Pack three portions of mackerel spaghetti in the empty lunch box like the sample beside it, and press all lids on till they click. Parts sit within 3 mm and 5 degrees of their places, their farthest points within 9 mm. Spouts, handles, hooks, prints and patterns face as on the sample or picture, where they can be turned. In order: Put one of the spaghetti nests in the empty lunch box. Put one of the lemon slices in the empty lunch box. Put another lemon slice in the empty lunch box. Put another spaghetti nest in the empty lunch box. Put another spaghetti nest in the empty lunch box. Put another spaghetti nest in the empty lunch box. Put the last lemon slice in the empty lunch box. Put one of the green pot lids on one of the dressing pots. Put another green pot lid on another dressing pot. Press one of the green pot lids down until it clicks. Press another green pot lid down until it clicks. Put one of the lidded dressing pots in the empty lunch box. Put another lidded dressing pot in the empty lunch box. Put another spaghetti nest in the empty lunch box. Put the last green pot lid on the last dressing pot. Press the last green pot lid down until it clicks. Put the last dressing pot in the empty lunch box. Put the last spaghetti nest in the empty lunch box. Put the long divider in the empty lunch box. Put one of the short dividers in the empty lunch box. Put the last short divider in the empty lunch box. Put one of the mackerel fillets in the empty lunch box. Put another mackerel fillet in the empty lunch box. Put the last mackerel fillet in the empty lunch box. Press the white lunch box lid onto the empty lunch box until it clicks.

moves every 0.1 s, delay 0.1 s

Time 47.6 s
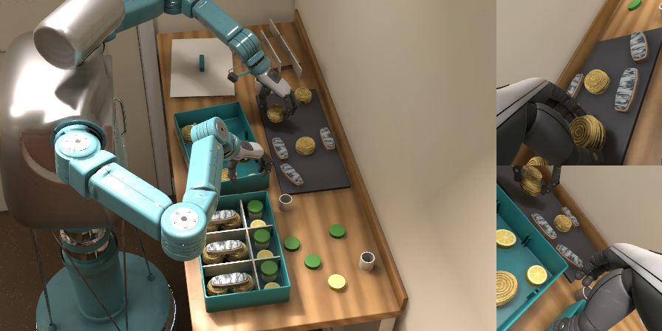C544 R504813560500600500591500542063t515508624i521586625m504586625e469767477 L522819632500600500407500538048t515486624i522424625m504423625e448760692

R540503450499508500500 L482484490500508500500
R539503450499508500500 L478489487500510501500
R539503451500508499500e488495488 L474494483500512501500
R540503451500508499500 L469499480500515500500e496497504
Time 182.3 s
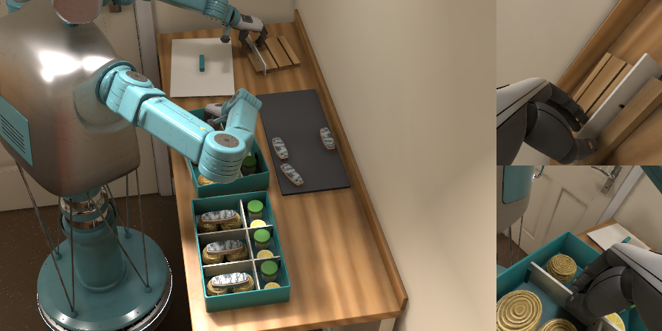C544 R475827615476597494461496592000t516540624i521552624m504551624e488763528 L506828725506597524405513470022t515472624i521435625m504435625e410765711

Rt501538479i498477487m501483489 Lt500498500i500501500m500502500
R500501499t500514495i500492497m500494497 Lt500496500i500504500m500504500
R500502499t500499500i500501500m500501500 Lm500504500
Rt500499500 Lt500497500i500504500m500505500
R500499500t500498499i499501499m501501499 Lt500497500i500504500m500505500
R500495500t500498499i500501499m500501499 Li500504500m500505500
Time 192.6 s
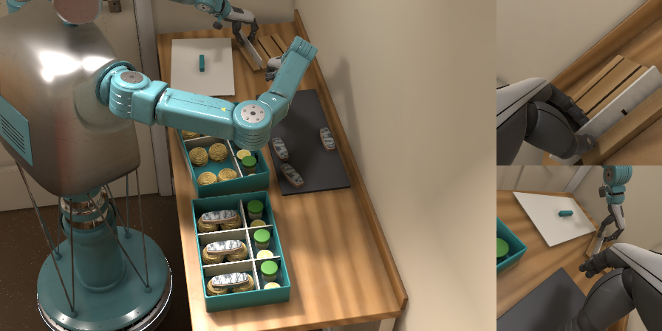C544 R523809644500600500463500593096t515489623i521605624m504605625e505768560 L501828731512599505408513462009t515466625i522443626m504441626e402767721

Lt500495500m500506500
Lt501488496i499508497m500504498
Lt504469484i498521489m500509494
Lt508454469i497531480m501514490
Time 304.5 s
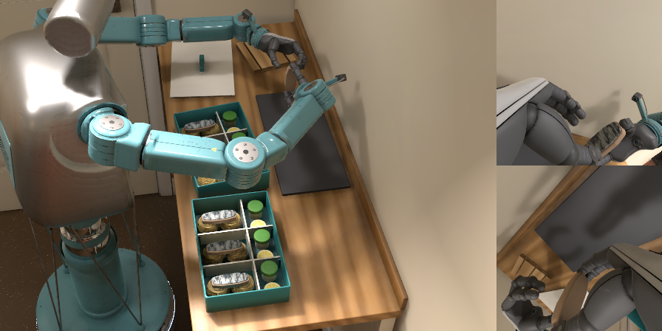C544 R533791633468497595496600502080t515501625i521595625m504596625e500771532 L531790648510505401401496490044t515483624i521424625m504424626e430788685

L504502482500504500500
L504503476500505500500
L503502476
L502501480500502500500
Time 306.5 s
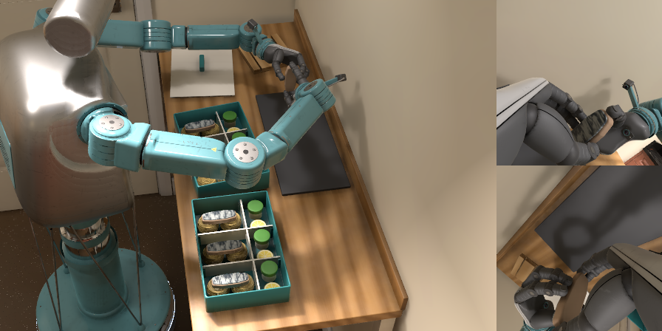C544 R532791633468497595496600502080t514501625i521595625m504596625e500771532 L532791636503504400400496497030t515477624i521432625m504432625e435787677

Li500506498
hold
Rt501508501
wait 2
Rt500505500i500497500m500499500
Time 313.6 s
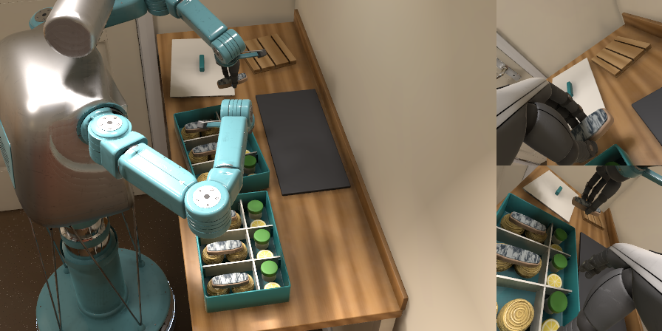C544 R498805584500600500521500598096t515489623i521605625m504604625e482762489 L491802646510599503532500405026t514475624i521434625m505433625e442746669

L495507501498493506500e501500495
L496511501498494505500
L497513501498496504500
L498513500499498502500t501491498
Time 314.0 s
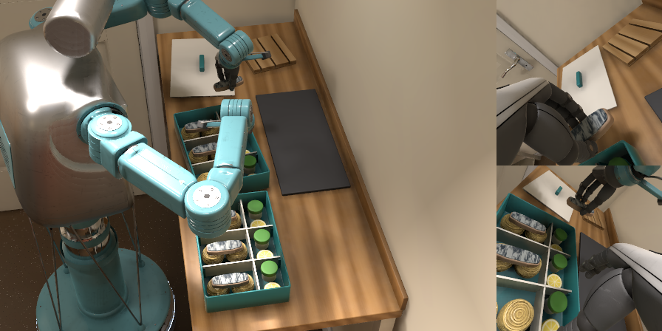C544 R498805584500600500521500598096t515489623i521605625m504604625e482762489 L488805646501600500541500409026t514475624i521434625m505433625e443746666

L500509500
L500504500
hold
hold
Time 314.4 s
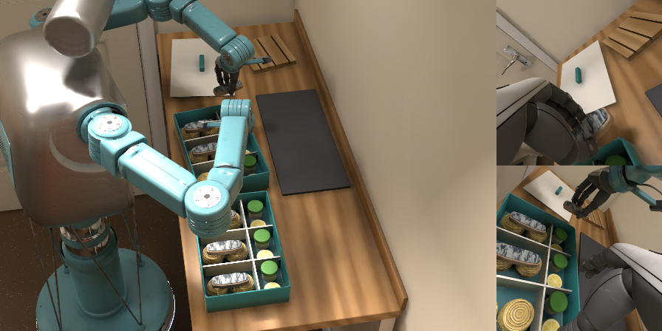C544 R498805584500600500521500598096t515489623i521605625m504604625e482762489 L488808646500600500542500409026t515475624i521433625m505434625e443749666

hold
B497496498
L500500500 B490487493
B481475488
B473466483
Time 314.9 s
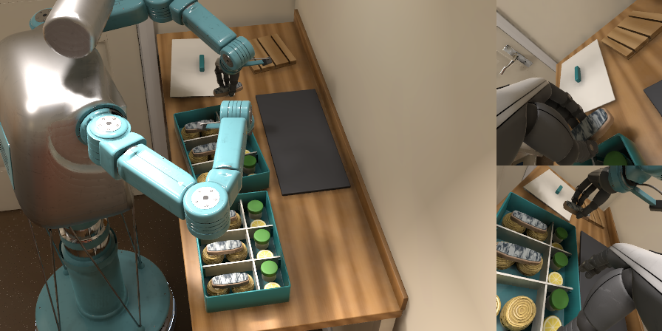C544 R498806581500600499522501598096t515489623i521605625m504604625e481762486 L488809643500600499542500409026t515475624i521433625m505434625e443749663

B468459479
B464454477
B463453477
B464454477
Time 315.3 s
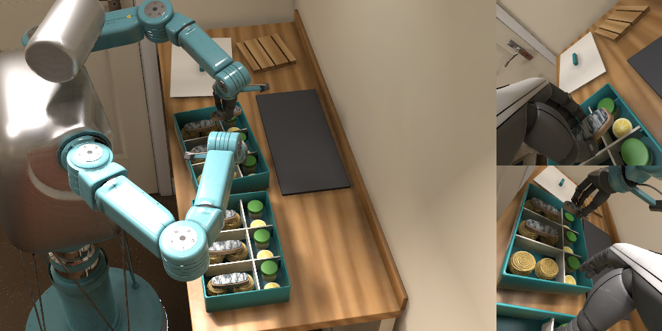C544 R493805552500600500528500596096t515489623i521605625m504604625e470762458 L487809615500600500536500407026t515475624i521433625m505434625e444749637

R499500501 B467458478
B472464482
B478473486
B486483491
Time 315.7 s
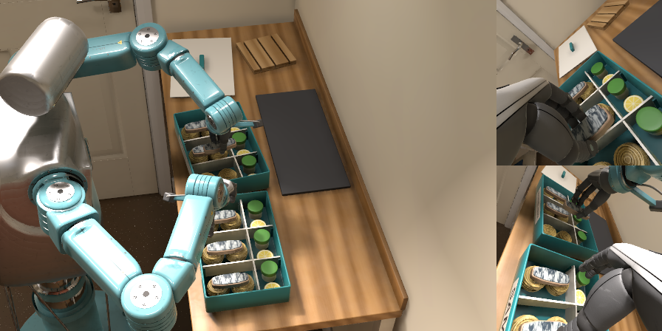C544 R485806520500600500534500594096t515489623i521605625m504604625e457762429 L484808583500600500530500405026t515475624i521433625m505434625e442749609

hold
hold
hold
hold
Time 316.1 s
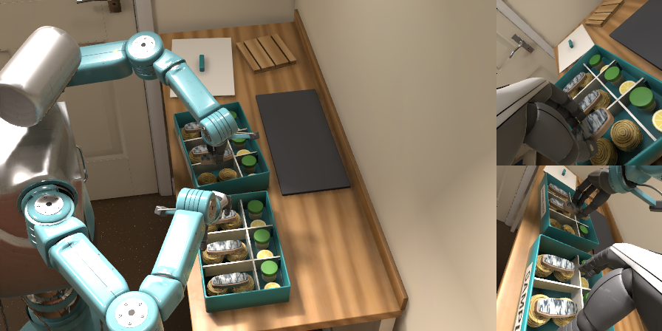C544 R483806514500600500536500593096t515489623i521605625m504604625e453762422 L482809577500600500528500404026t515475624i521433625m505434625e441749603

hold
hold
hold
L500509501
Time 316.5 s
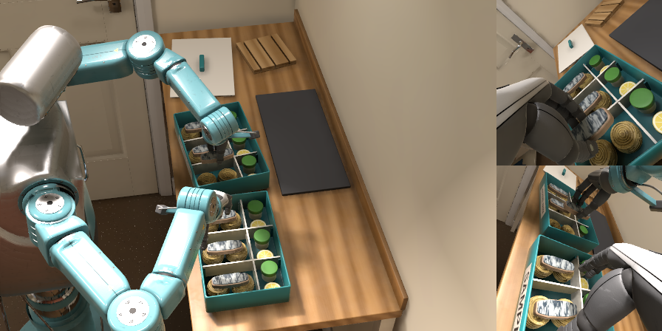C544 R483806514500600500536500593096t515489623i521605625m504604625e453762423 L482808577500600500528500404026t515475624i521433625m505434625e441749603

L499519501e502515502
L499525502e502522503
L499526502e501521503
L499524502e500520503
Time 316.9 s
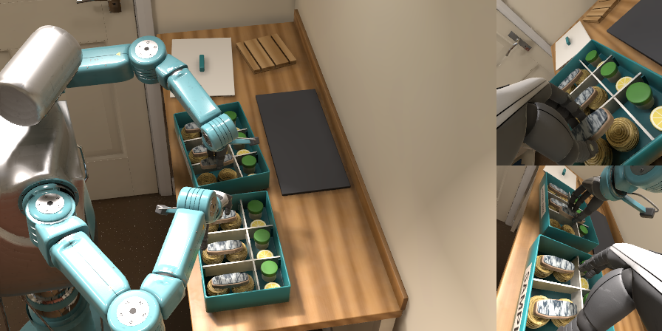C544 R483806514500600500536500593096t515489623i521605625m504604625e453762423 L482815577500600500528500404026t515475624i521433625m505434625e442755604

L499521501e500520502
L500515501e500515501
L500510501
L500505500
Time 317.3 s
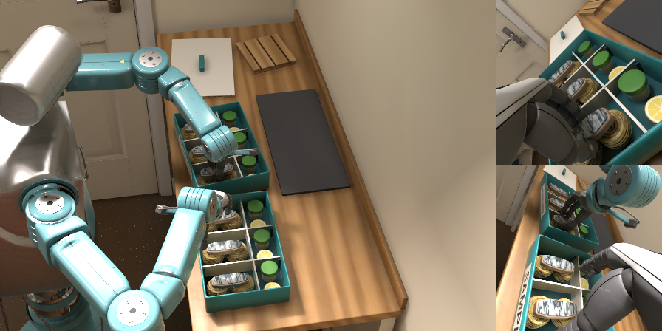C544 R483806514500600500536500593096t515489623i521605625m504604625e453762423 L482824578500600500528500404026t515475624i521433625m505434625e442763605

L499502500
hold
hold
L500500500t501493499i500503500m500503499
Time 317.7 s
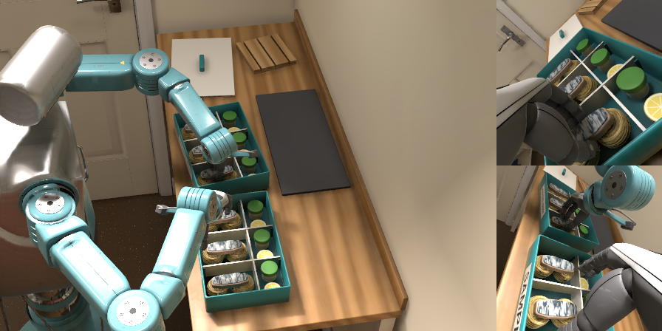C544 R483806514500600500536500593096t515489623i521605625m504604625e453762423 L482826578500600500528500404026t515475624i521433625m505434625e442763605

L500501500500499500500t500498500i500501500m500501500
Lt500501500i500499500m500499500
L500501500t500501500m500499500
Lt500502500i500498500m500498500
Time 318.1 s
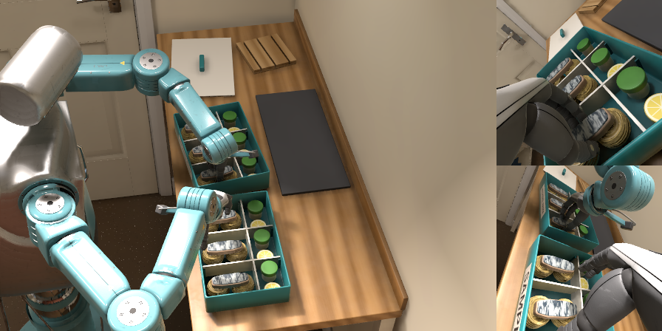C544 R483806514500600500536500593096t515489623i521605625m504604625e453762423 L482826578500600500529500404028t515476624i521433625m504433625e442764605

L500498500t500502500i500497500m500498500
L500488500t500505500i500494500m500493500
L500477501t500511500i500488500m500488500e500483502
L499469506500501500500t500515500i500484500m500484500e498474508
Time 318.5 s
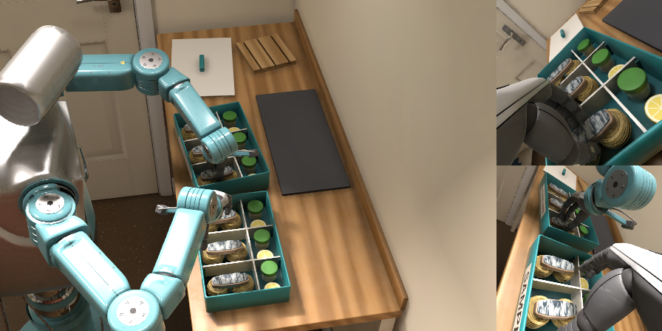C544 R483806514500600500536500593096t515489623i521605625m504604625e453762423 L482824578500600500529500404034t515478624i521429625m504430625e442763605

L498466513t500518500i500481500m500482500e496468513
L498471521500501500500t500515500i500484500m500484500e494468517
L497480529500501500500t500510500e491468521
L495490540500502501500i500496500e486468528
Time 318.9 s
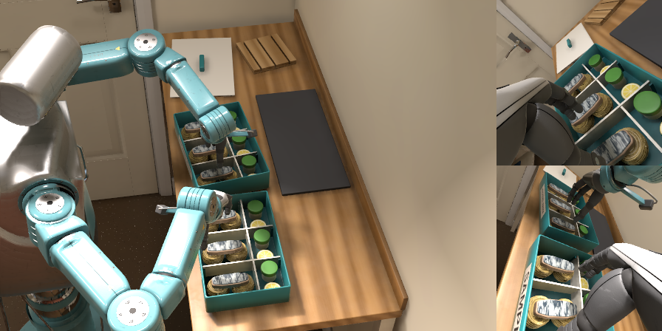C544 R483806514500600500536500593096t515489623i521605625m504604625e453762423 L481811583501600500528500404072t515497625i521409625m504410625e440750610

L494498550500503501500e483474534
L493504558500503500500
L492507562500503500500
L492508563500503500500
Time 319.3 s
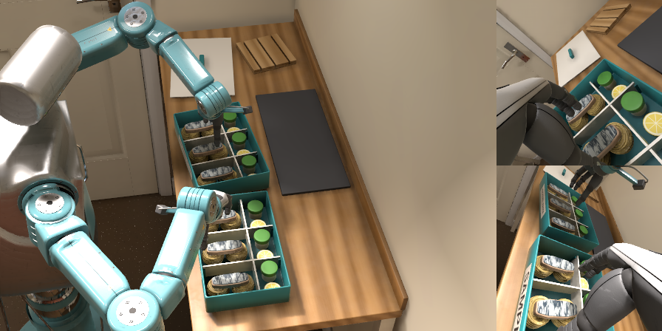C544 R483806514500600500536500593096t515489623i521605625m504604625e453762423 L479809604500600500524500403082t515502624i521405625m504405625e433740625

L492508563500503500500e475500539
L493508562500503500500e474501535
L493508562501503500500e471506535
L492508563501504500500e471508532
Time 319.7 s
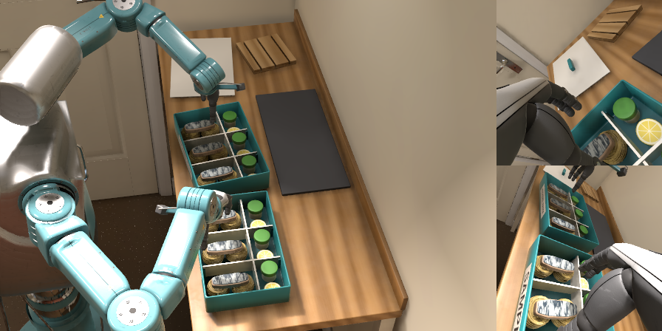C544 R483806514500600500536500593096t515489623i521605625m504604625e453762423 L475813631500600499520499402082t515502624i521405625m504405625e422741642

L492508563500503500500
L492508563500503500500
L492509563501503500500
L493508563501503500500
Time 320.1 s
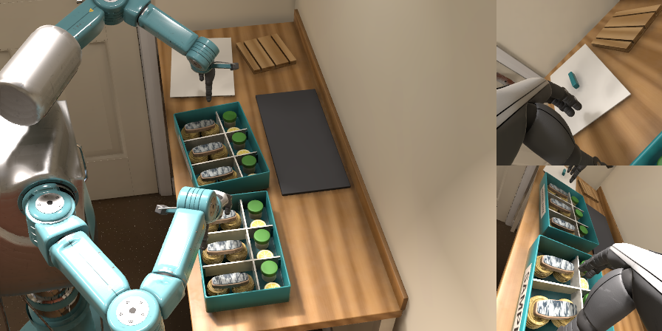C544 R483805514500600500536500593096t515489623i521605625m504604625e453762423 L472816658500600499515499401082t515502625i521405625m504405625e410744655

L493507562501503500500
L492508561500503499500
L492508559500503499500
L494507553501503499500
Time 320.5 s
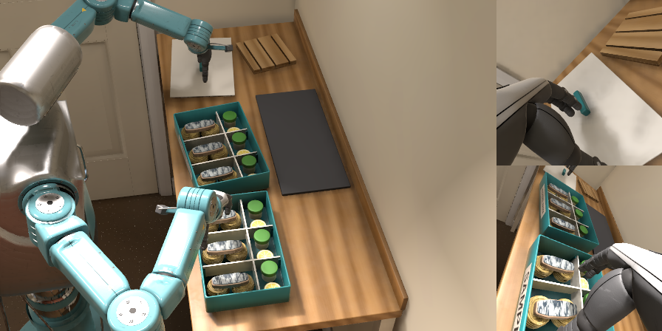C544 R483806514500600500536500593096t515489623i521605625m504604625e453762423 L468820685499600499510499401082t515502625i521405625m504405625e401749661

L496507543501503500500
L497507531
L498506521
L499504511
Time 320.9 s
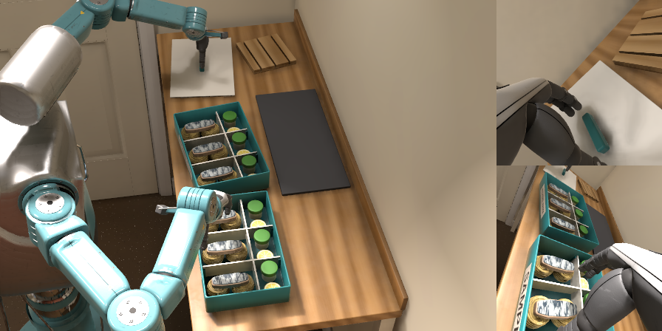C544 R483806514500600500536500593096t515489623i521605625m504604625e453762423 L466823704499600499506500400082t515502625i521405625m504405625e399754663

hold
L501500500
hold
L500501500
L500507499
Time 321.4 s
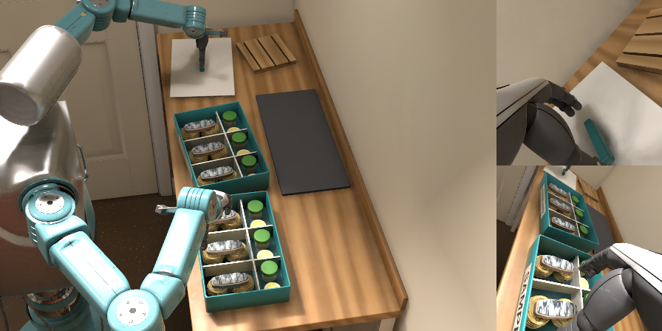C544 R483806514500600500536500593096t515489623i521605625m504604625e453762423 L466824707500600500506500400082t515502625i521405625m504405625e399755663

L501513499500501500500
L501516500
L501514500500500499500
L501512500
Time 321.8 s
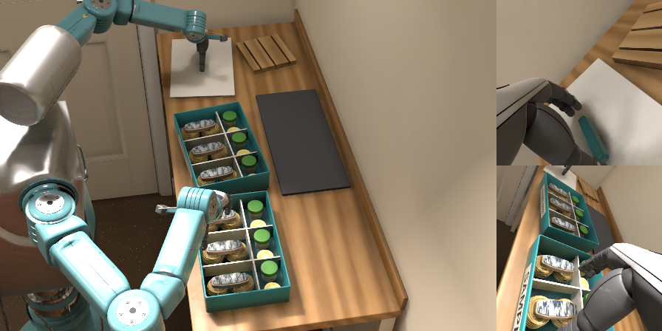C544 R483806514500600500536500593096t515489623i521605625m504604625e453762423 L466828707500600500505500400082t515502625i521405625m504405625e400757663

L500508500
L500505500
L500501500
hold
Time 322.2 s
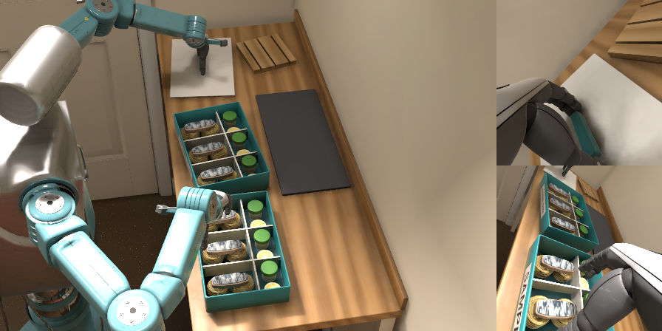C544 R483806514500600500536500593096t515489623i521605625m504604625e453762423 L466832707500600500506500400082t515502625i521405625m504405625e400759662

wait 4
L500500501
hold
hold
hold
